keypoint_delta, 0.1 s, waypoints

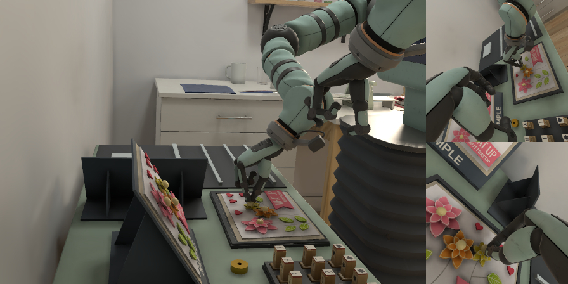R 88 319 804, 0 100 -1, -100 0 -7, 0, tips 13 35 104, 14 43 105, 5 37 57. L 170 138 594, 0 100 0, 61 0 -79, 25, tips 13 -13 91, 13 -65 92, 6 -36 63. Base. Camera 1152, 1 26 97, 100 -5 0

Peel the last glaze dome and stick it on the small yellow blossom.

R501503499500499502500500502t501507498i501492497m500500501 L500500500502500496497500503t501500500i500500500m500500500 B500501500
